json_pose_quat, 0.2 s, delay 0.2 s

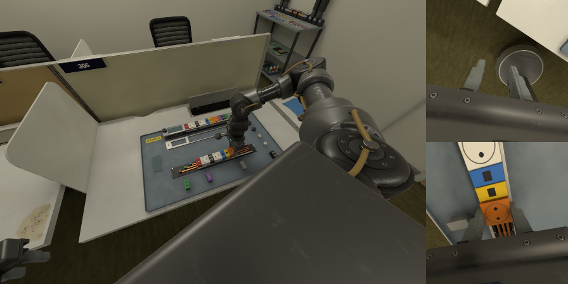R 391 -381 49, 0 0 -100, 96 -28 0, 44. L 360 350 207, 0 0 -100, 0 -100 0, 42. Base. Head -36 53. Camera 110 -44 687, 49 -36 -80, -59 -81 0
{"right": {"position": [0.391, -0.381, 0.049], "rotation": [0.002, 0.801, 0.598, 0.000], "gripper": 0.044}, "left": {"position": [0.360, 0.350, 0.207], "rotation": [0.001, 1.000, 0.001, 0.000], "gripper": 0.042}, "base": [0.000, 0.000, 0.000], "head": [-0.631, 0.922]}

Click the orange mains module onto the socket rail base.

{"right": {"position": [0.392, -0.381, 0.035], "rotation": [0.001, 0.801, 0.599, 0.000], "gripper": 0.034}}
